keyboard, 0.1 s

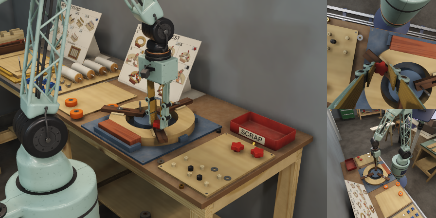R -23 735 1461, 0 100 0, -72 0 69, 43. Camera 827, 0 43 90, 100 1 0

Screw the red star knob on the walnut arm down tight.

> e9 x10
